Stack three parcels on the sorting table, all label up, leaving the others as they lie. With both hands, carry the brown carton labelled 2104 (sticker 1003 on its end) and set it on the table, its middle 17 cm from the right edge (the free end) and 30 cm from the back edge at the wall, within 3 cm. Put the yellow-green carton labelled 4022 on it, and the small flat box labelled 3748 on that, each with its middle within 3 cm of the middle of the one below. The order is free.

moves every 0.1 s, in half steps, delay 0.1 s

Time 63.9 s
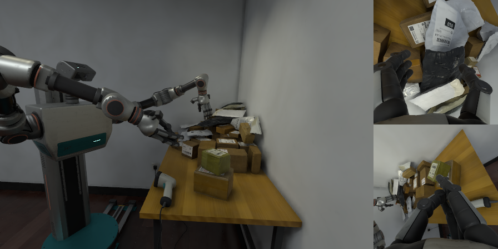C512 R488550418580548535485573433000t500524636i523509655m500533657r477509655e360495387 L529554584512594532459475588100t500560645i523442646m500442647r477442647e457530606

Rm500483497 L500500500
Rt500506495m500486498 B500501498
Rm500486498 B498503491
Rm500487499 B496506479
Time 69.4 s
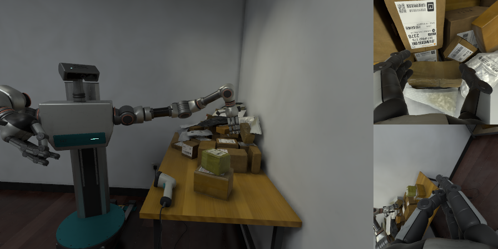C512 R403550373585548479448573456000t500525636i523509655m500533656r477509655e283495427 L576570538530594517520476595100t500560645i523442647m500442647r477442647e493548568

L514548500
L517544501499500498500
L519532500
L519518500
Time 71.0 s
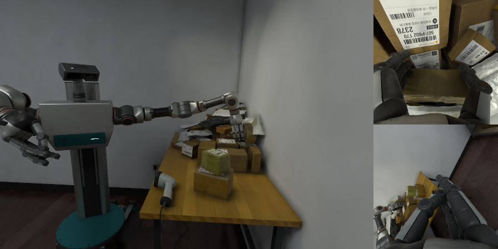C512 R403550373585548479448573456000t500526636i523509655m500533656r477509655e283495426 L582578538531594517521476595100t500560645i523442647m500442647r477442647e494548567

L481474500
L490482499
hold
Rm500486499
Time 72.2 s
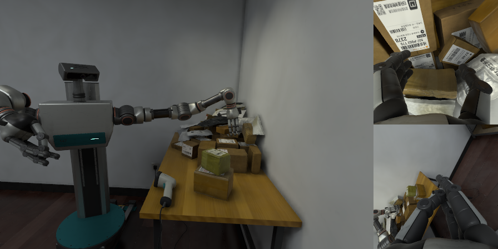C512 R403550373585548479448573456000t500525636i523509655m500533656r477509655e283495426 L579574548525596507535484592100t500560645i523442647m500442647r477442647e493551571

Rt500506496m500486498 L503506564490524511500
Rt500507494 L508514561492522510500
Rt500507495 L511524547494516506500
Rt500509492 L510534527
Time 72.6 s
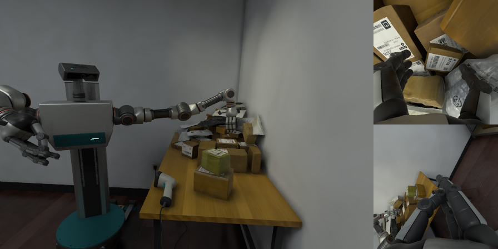C512 R403550373585548479448573456000t500525636i523509655m500533656r477509655e283495426 L580577560518598495551494586100t500559645i523442647m500442647r477442647e492551573

Rt500506495m500486499 L509536513
Rt500506494 L507530507
Rt500506495 L502520503
L500508500500500500500
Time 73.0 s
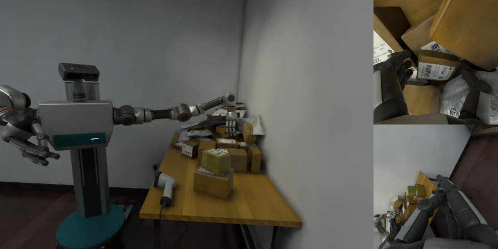C512 R403550373585548479448573456000t500526636i523509655m500533656r477509655e283495427 L581583563519598496551494586100t500559645i523442647m500442647r477442647e492554574

hold
Lt500499500i500501500m500501500r500501500
Lt500495500i500505500m500505500r500505500
Rt500506495 Lt500495500
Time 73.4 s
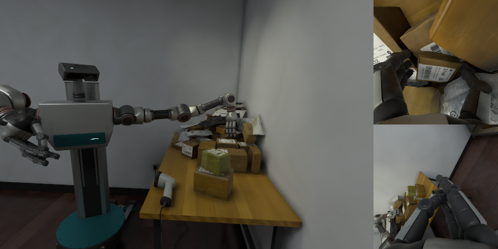C512 R403550373585548479448573456000t500526636i523509655m500533656r477509655e283495427 L581583562519598496551494586098t500558645i523443646m500443646r477443646e492554574

Rm500485498 Li500505500m500505500r500505500
Li500505500m500505500r500505500
Lt500498500i500506500m500505500r500505500
Rm500486499 Lt500498500i500505500m500505500r500505500
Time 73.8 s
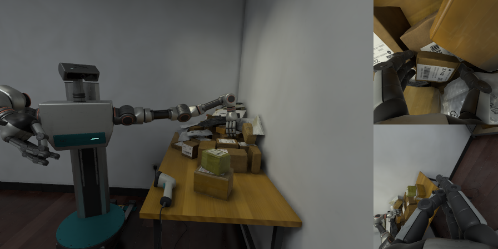C512 R403550373585548479448573456000t500526636i523509655m500533655r477509655e283495427 L581583562519598496551494586088t500555645i523450646m500449646r477448646e492554574

Lt500502500i500505500m500505500r500500501
Rt500506494 Li500506500m500505500
Rm500486500 Li500505500m500501500
Li500505500r500499500
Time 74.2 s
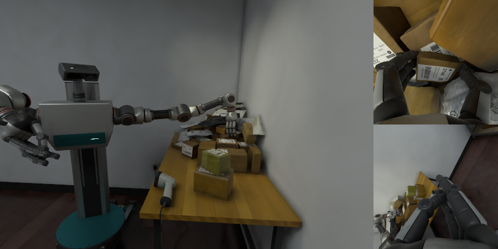C512 R403550373585548479448573456000t500526636i523509655m500534656r477509655e283495427 L581583562519598496551494586087t500557645i523455646m500453646r477448647e492554574

Rm500485499 Li500505500m500499500
Lt500492500i500502500m500503500r500500499
Rm500482497 Lt500487500i500504500m500505500r500503500
Rt500507495m500485498 Lt500483500i500506500m500507500r500506500
Rt500507494m500486498 L493498497m500507500
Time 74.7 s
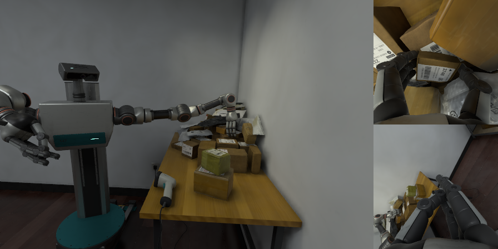C512 R403550373585548479448573456000t500525636i523509655m500532656r477509655e283495427 L581583562519598496551494586084t500554645i523456646m500453646r477449647e492554574

Rm500487499 L483496492i500508500m500508500r500505500
Rt500505495m500486499 L475488487t500486500
Rt500506495 L470478486e495514518
L469462482e498498511
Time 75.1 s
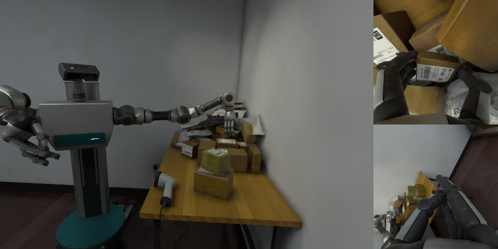C512 R403550373585548479448573456000t500525636i523509655m500533656r477509655e283495426 L576580560519598496551493586083t500554645i523455647m500453646r477449647e491558577

L475450476e502486499
L482446471e507476488
L486452471
L490460473
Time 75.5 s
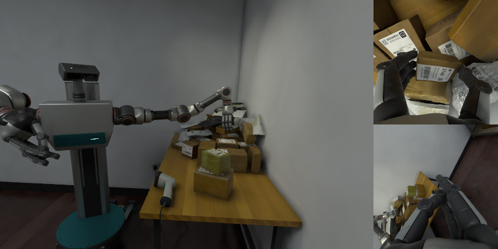C512 R403550373585548479448573456000t500525636i523509655m500533656r477509655e283495426 L572569554519598496551494586083t500553645i523455647m500453646r477449647e491554576

Rm500486498 L494464475
L496476483
Rt500506495m500486498 L497490492
hold
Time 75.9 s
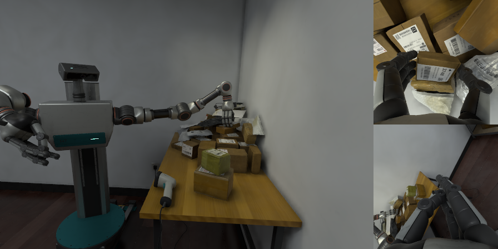C512 R403550373585548479448573456000t500526636i523509655m500533655r477509655e283495427 L571564550519598496551494586083t500553645i523455647m500453646r477449647e492551573

Rm500486499
Rt500506495
L496498490
Rt500506494m500486500 L489494476500502500500
L487492468
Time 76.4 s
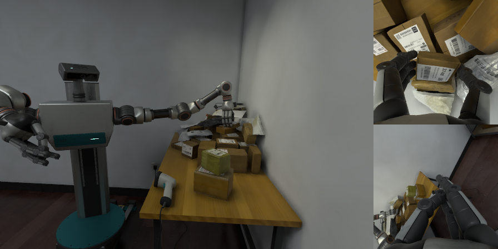C512 R403550373585548479448573456000t500526636i523509655m500533656r477509655e283495427 L570564549519598496551494586083t500553645i523455647m500453646r477449647e492551573

L487492468500502500500
Rm500481497 L488492470e501494494
Rm500485498 L486492471498502501500e501494494
L486492471e501496494
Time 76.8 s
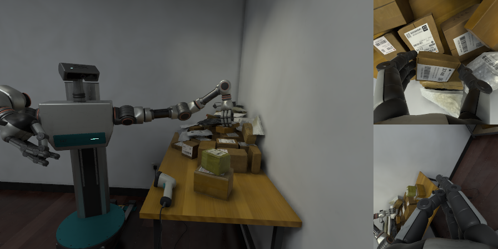C512 R403550373585548479448573456000t500525636i523509655m500532656r477509655e283495427 L567562542519598496552493585083t500553645i523455647m500453646r477449647e492550572

Rt500507494 L489494476500502500500e501496494
Rt500505496 L492496479e501496494
Rt500506495 L493496481500502500500e501496494
Rt500507495 L493496481e501496494
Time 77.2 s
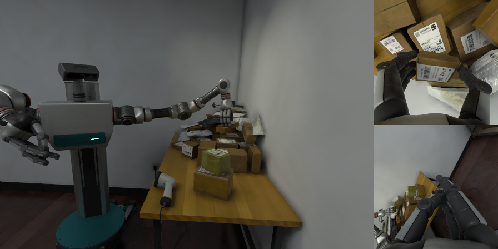C512 R403550373585548479447573456000t500525636i523509655m500532656r477509655e283495427 L565561536519598496553493584083t500553645i523455647m500453646r477449647e493549571

L492496484e501498497
Rt500505496 L492496484498502501500e501498497
Rt500507494m500486499 L493494481e501498494
Rt500505495 L493494481e502498492
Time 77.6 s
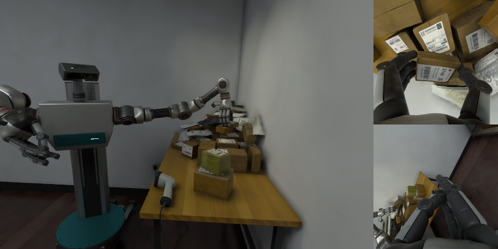C512 R403550373585548479448573456000t500525636i523509655m500533656r477509655e283495427 L563560532518598495554494584083t500553645i523455647m500453646r477449647e493549570

L493494481e501498494
L491494482500502500500e488450522
Re500502500 L491494482e486444523
Re498514504 L482494457500502500500e483434518
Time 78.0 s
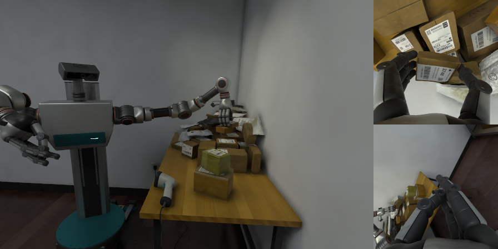C512 R403550373585548479448573456000t500525636i523509655m500533656r477509655e284493426 L562558528518598496555494583083t500553645i523455647m500453646r477449647e493546570

Re495520503 L465486418499504498500e503484475
Rt500505496 L449478390499506498500e506488461
L449488386500508500500e512494445
L450494380498508501500e514502432
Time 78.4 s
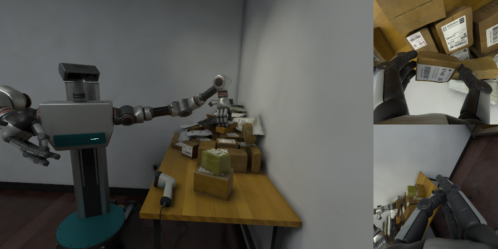C512 R403550373585549479447573456000t500525636i523509655m500533656r477509655e283495427 L555556511519598495558493581083t500553645i523455647m500453646r477449647e494543562

Rm500486498 L447500372499508503500e512502421
L445506369499508503500
Rm500486499 L451506382498506501500
L453502393498506501500
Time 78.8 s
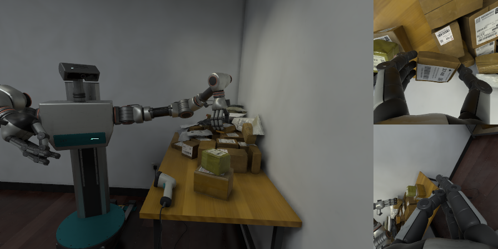C512 R403550373585549479447573456000t500525636i523509655m500532656r477509655e283495426 L544556484518598494562493578083t500553645i523455647m500453646r477449647e496542546

Rt500505495 L453504393498506501500
L456508393500506500500
Rm500486499 L457512399500504500500
Rt500506495 L463516412497504499500
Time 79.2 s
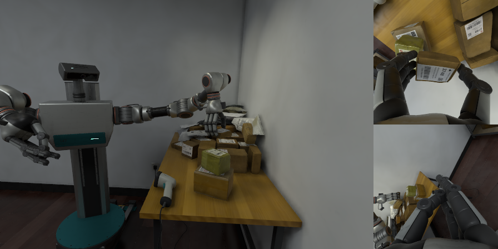C512 R403550373585549479447573456000t500525636i523509655m500532656r477509655e283495427 L534557460517598494565493576083t500553645i523455647m500453646r477449647e495540529

L469520425497504499500
L478528450
Rt500507495 L490542478500502500500
L500542496
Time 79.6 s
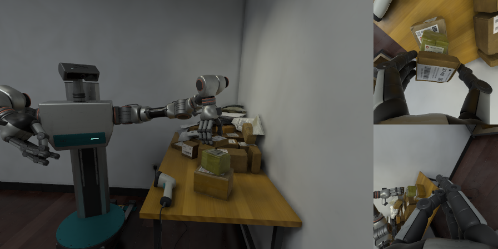C512 R403550373585548479447573456000t500524636i523509655m500532656r477509655e283495426 L528563446517598493567494574083t500553645i523455647m500453646r477449647e494542522

L502532503t500487500
Rt500506495m500486498 L499518503t500494500i500504500m500504500r500502500
Rt500506496 Lt500501500i500499500m500499500r500499500
hold
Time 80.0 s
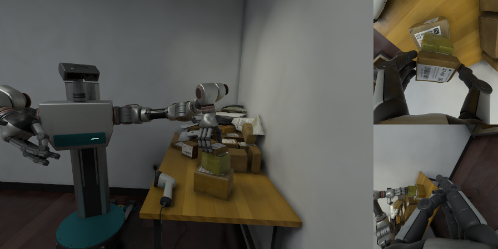C512 R403550374585548479448573456000t500525636i523509655m500532656r477509655e283495426 L528569446517598492567494574084t500554644i523455647m500452646r477449647e494544523

Lt500501500i500498500m500498500r500498500
Rt500505495m500486499 Lt500501500i500498500m500498500r500497500
Lt500503500i500496500m500496500r500496500
Lt500508500i500488500m500490500r500491500
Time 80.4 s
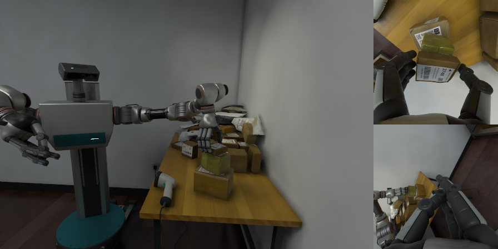C512 R403550373585548479448573456000t500525636i523509655m500533656r477509655e283495426 L528569446517598492567494574089t500556644i523452647m500450646r477446647e494544523

Rt500505495m500486500 Lt500510500i500485500m500487500r500489500
Lt500507500i500488500m500490500r500492500
Lr500498500
Lt500501500
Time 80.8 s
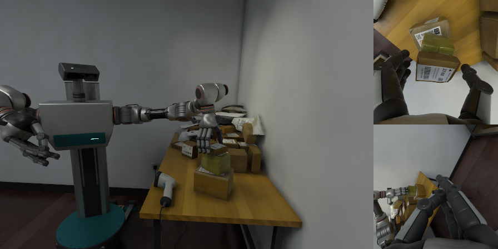C512 R403550373585548479448573456000t500524636i523509655m500533657r477509655e283495426 L528569446517598493567494574110t500564645i523438647m500437647r477436647e494544523

Rm500485498
Rm500483497
Rt500506495m500486498
Rm500487499
Rt500506495
Rt500506494
hold
Rt500506495
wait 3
Rt500507494
Rt500508494
Rt500506496m500486498 L500490500
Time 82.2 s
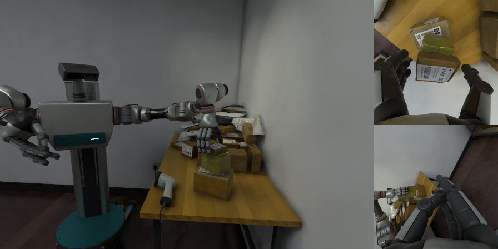C512 R403550373585548479448573456000t500525636i523509655m500533656r477509655e283495426 L528569446517598493567494574111t500565645i523438647m500437647r477437647e494544523

Rt500508494 L500472500
Rt500507495 L498450501499500498500
Rt500506495 L490432504498500497500
Rt500506494m500486499 L474426512496500493500
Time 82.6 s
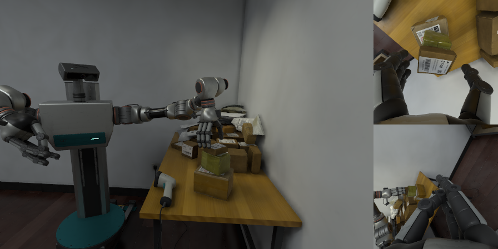C512 R403550373585548479448573456000t500526636i523509655m500533656r477509655e283495426 L527559446518598492567494574111t500565645i523438647m500437647r477437647e493540522

L455430522491500487500e503474538
L444442528489500486500e506476551
L444454528490500488500e504482547
L453466523491500489500
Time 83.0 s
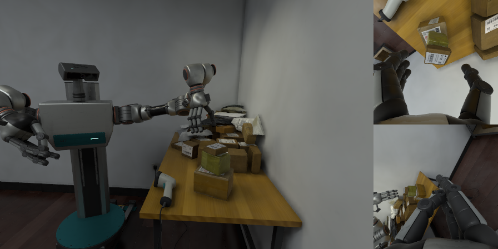C512 R403550374585548479448573456000t500526636i523509655m500533656r477509655e283495426 L516545452529594484566492575111t500565645i523438647m500437647r477437647e494535531

L464476518493500493500
Rt500506495 L477486512495500496500
hold
hold
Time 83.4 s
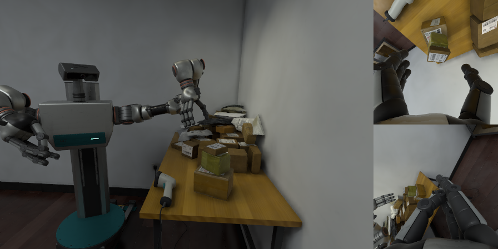C512 R403550373585548479448573456000t500525636i523509655m500533656r477509655e283495426 L511542454533592480566493575111t500565645i523438647m500437647r477437647e495535535

L499500498
Rt500506495 L499500498
Rt500505496m500486498
hold
